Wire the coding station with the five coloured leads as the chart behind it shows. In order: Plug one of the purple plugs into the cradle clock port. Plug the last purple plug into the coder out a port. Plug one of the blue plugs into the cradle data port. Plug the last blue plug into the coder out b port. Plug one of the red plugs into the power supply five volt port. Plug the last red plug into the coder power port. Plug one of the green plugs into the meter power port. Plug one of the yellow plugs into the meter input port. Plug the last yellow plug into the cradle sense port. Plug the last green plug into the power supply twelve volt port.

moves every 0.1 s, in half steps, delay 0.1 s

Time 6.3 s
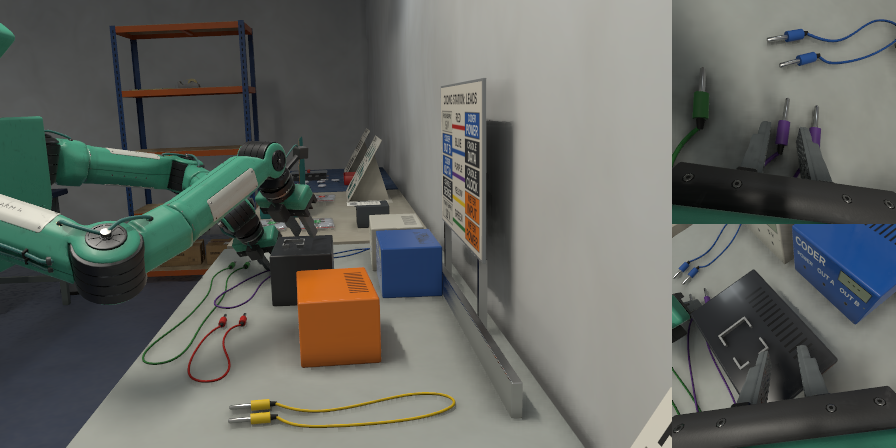C511 R484568580532577556586500450029e415556477 L459603646533575557594481470030e392545693

hold
hold
hold
L498498499500500500470
hold
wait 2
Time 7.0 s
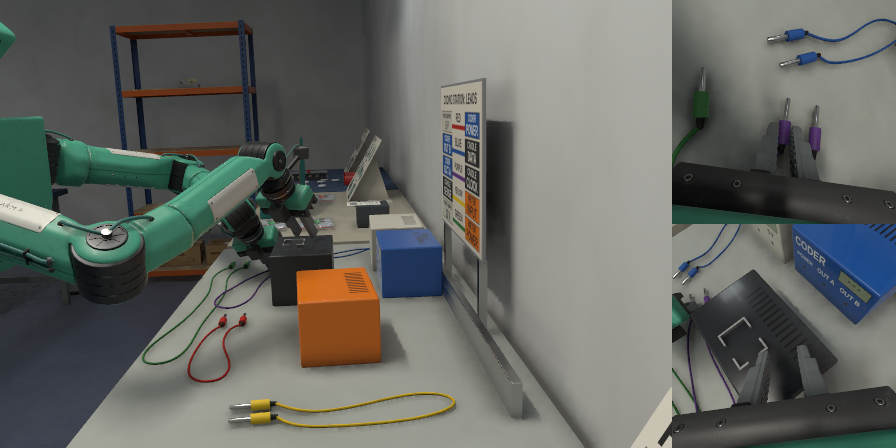C511 R484568580532577556586500450029e415556477 L459603646533575557594481470013e392545693

hold
hold
L497476497
L497450492500504500500
L494418478502516501500e505460504
L491398466506530502500e510428502
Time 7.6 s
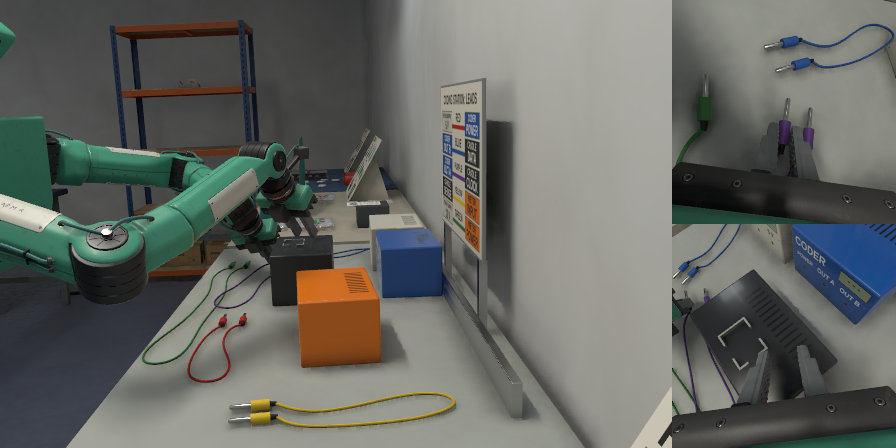C511 R484568580532577556586500450029e415556477 L458597645534575556593481468013e392543694

L488390453507542505500e507422503
L487394444507548505500e504436502
L485406439507552505500e501452503
Re501498503 L482420431507556505500e501458498
L478448416507558505500e508468491
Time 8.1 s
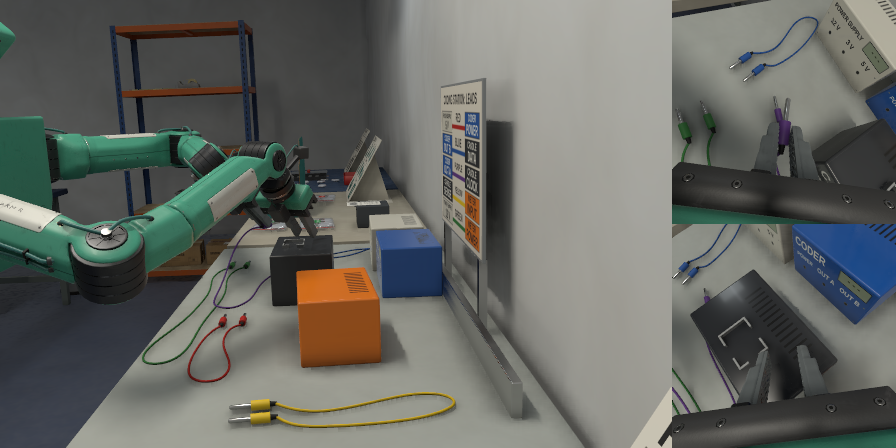C511 R484568580532577556586500450029e415555477 L455571632552574543573488433013e393527695

L472476403508558506500
L470506399508558506500
L470526399507558505500
L470554408507554505500
L476572420507550505500e520530478
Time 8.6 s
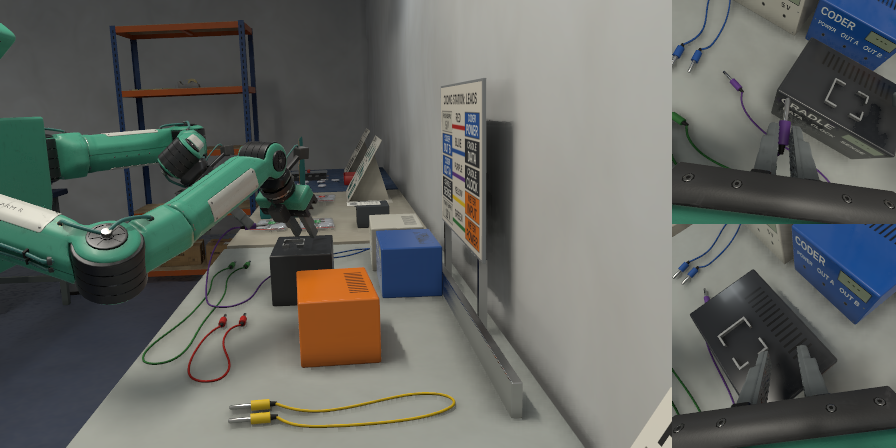C511 R484568580532577556586500450029e415555477 L448570607564575517530496405013e397523690

Re500504504 L484580436505542504500e514534482
L495572452503534503500e508536486
L502556470501520503500e505532493
L506538485500510500500e504522491
L504520495e502512496
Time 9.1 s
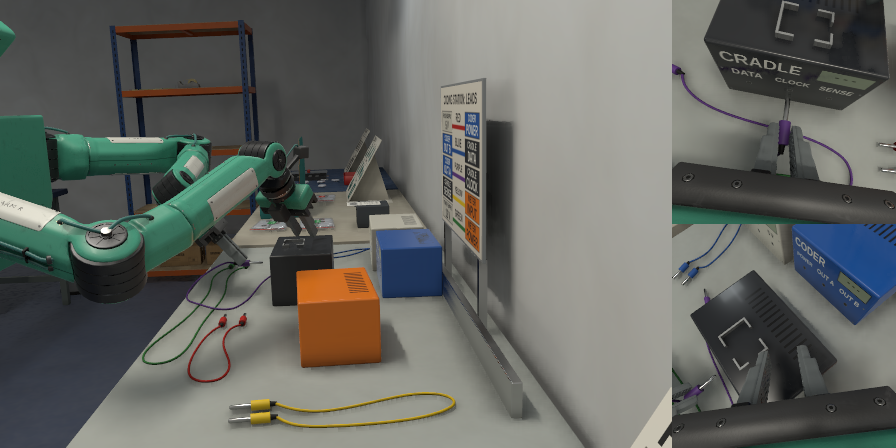C511 R484568580532577556586500450029e415555477 L446588595564577501501500400013e401531686

L501504498
hold
hold
R495508496 L504504500
R493516495 L511510500
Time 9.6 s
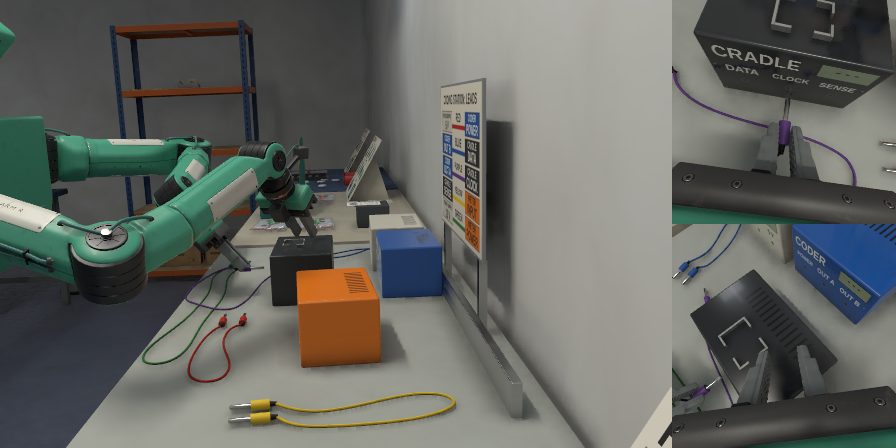C511 R484568580532577556586500450029e415556477 L447590594564577500500500400013e401533685

R492526492 L515516500500502500500
R493528495 L516518498
R494526498 L513516499
R497518501 L509512500
R498518499 L511504500
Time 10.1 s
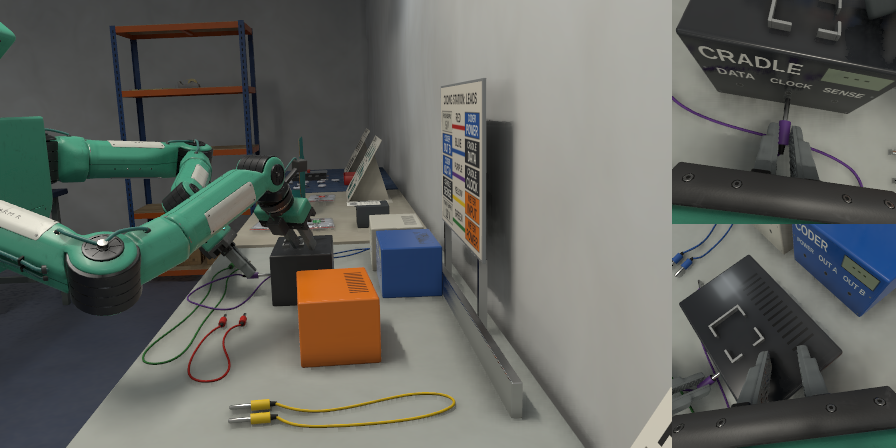C511 R483575579532577556586500450029e414559475 L451594594564577499499500400013e401535685

R496518498 L513500499
R494526499 L513498499
R492530499 L513500499
R492532499
L504498500
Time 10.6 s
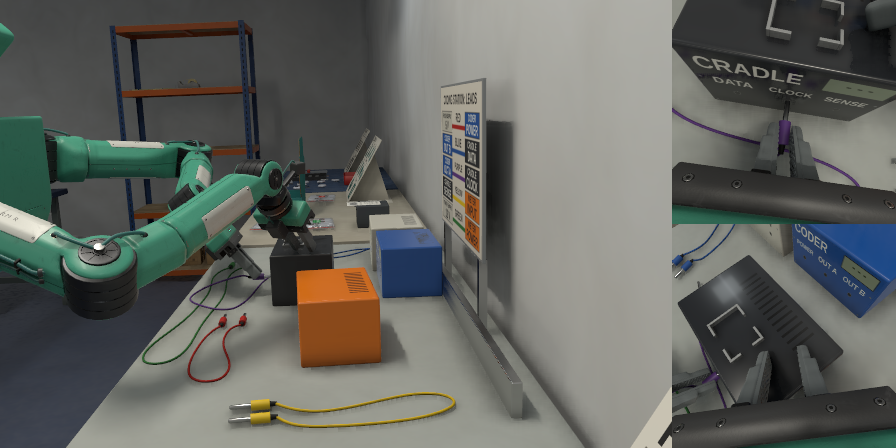C511 R483575579534575557586499449029e413560474 L454595594564577499499500400013e401535684

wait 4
L500498500
hold
hold
L504498500
R492532499493500506500 L513498501
L520498500
L522498501
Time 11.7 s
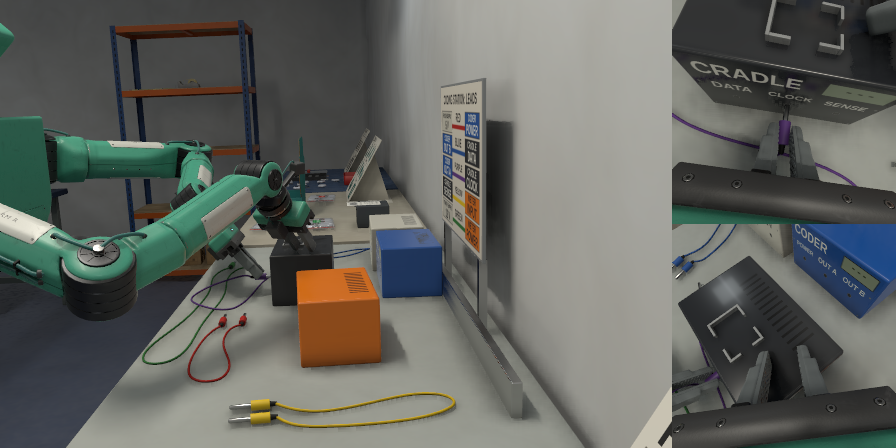C511 R483575579534574557586499449029e413561474 L456595594564577499499500400013e401536684

L524498500
L524498500
L528498501
L526500500
hold
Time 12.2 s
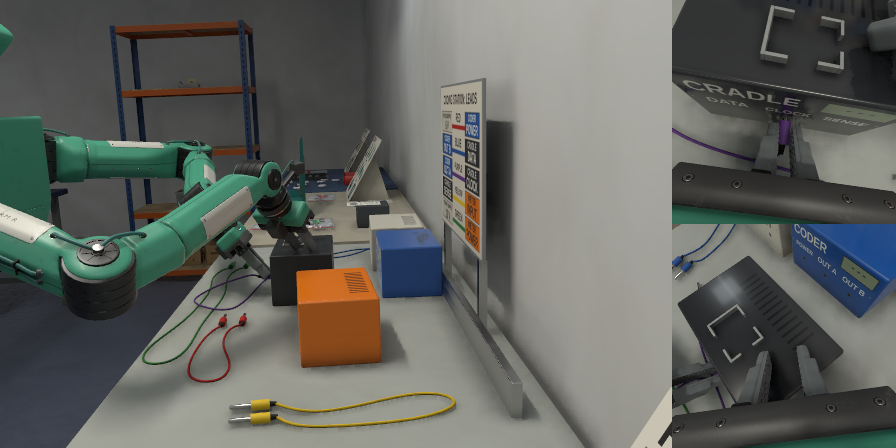C511 R483575579535574557586499449029e413561474 L460595594563577499499500400013e402535683

L515498500
hold
L514498502499500497500
hold
hold
L508498501
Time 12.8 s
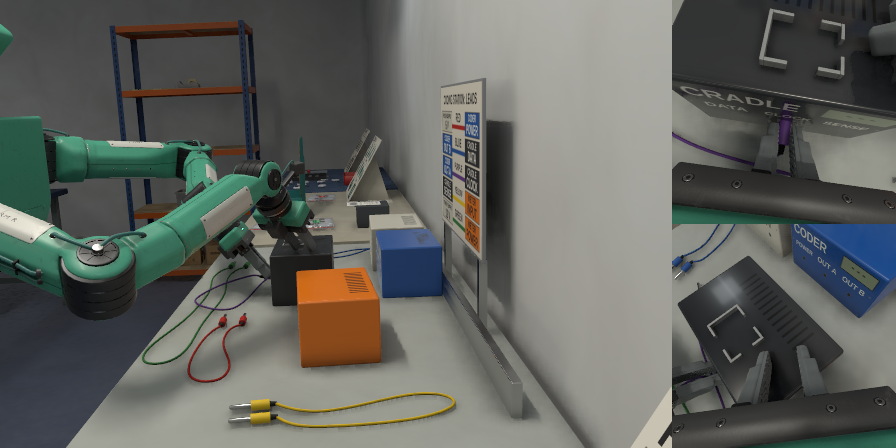C511 R483575579535574557586499449029e413561474 L460595594563578499498500400013e402535683

L503498499500498496517
L502498501
L498502499501500498500
hold
R494528499 L496498498
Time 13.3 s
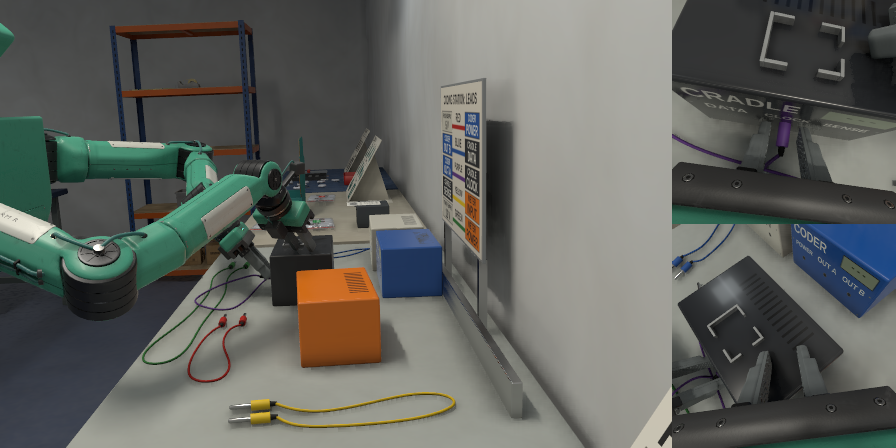C511 R483575579535574557586499449029e413561474 L461595594564577499499500400030e402536683

R496504498497500503500 L489484500
R498478499500500500500 L480464500
R498456499 L470434500e497466507
R496442498 L466408498e497452507
R494456498e507482505 L475404498e497448507
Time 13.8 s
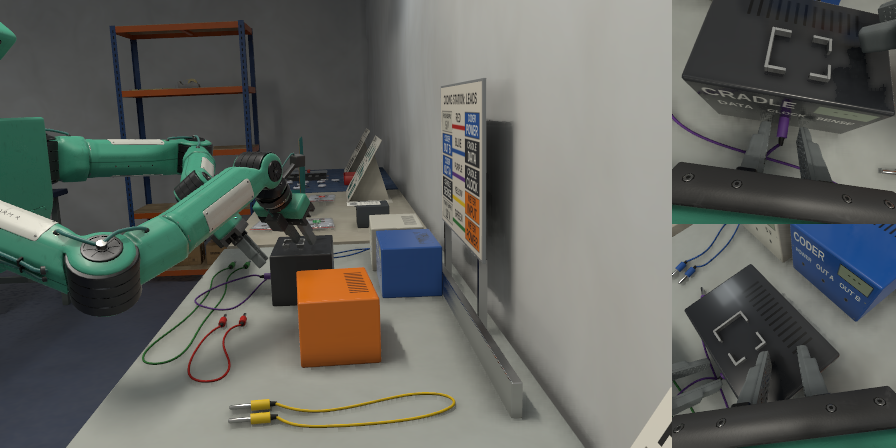C511 R483570579535574557586500449029e414559474 L457585594564577499499500400030e401532685

R498472499e505488504 L487416499
R500490500 L496440500
L498460499
L498480499
hold
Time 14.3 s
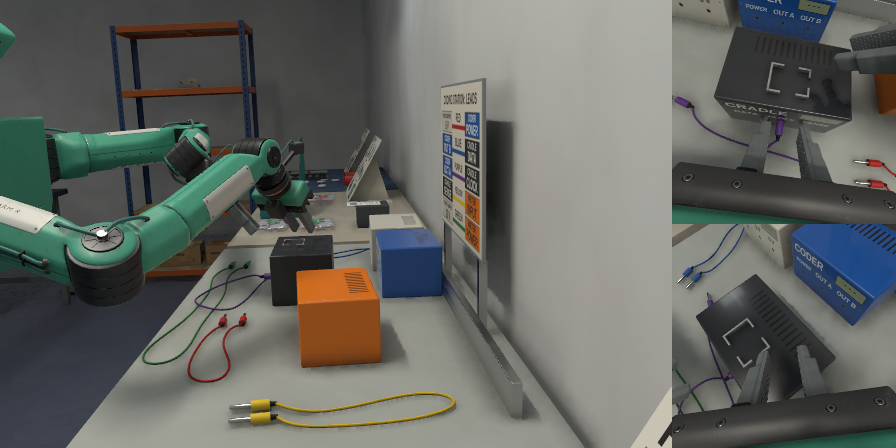C511 R483565579534575557586500449029e415556475 L454569594564577499499500400030e400522686

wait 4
R498500499 L496500498
hold
hold
hold
B502503500
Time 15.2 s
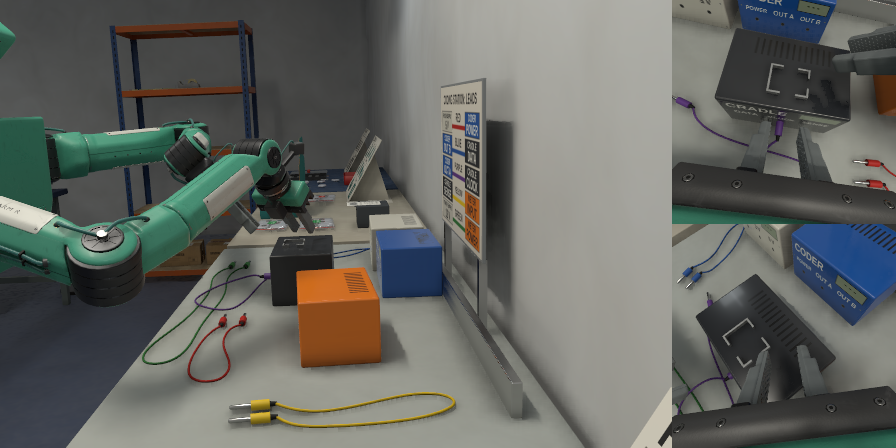C511 R483566579534575557586499449029e415556475 L454569594564577499499500400030e401522686

B509510499
B519520498
B528531496
B535539495
B540545495
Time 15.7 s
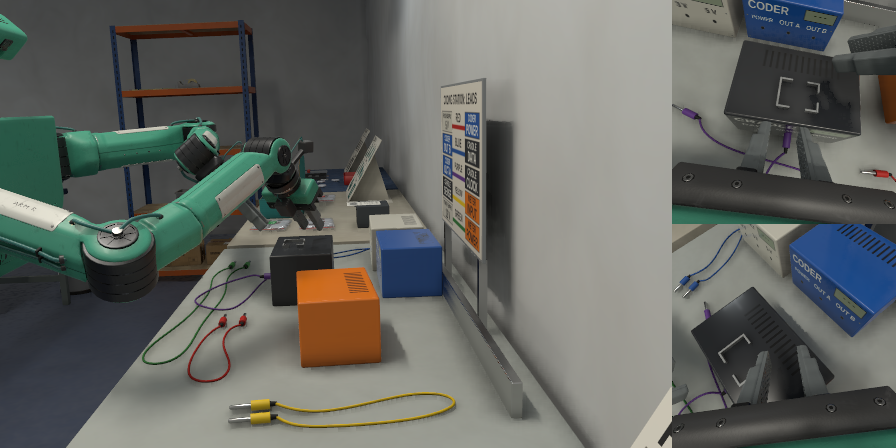C511 R489565585535574557586500448029e421556482 L461568600564577499499500400030e408522693

B542547496
B541546495
B538542495
B532536496
B524527497
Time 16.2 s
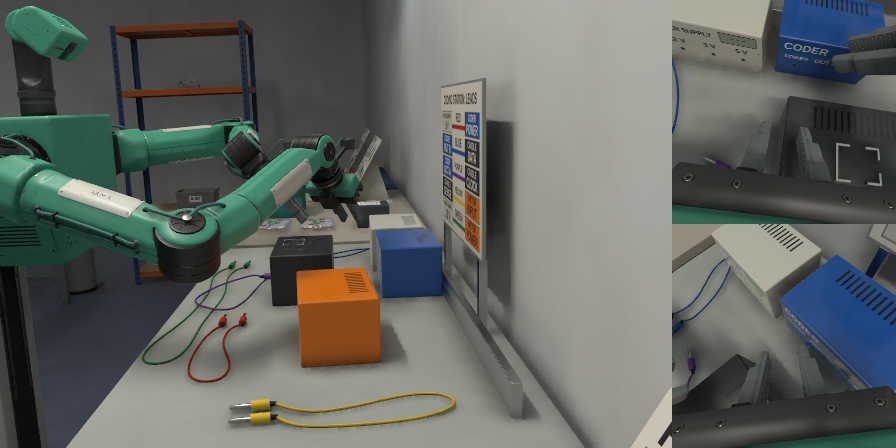C511 R511566607536575556585500447029e440556503 L482569622564577498497500400030e431522714

B514516498
hold
hold
hold
hold
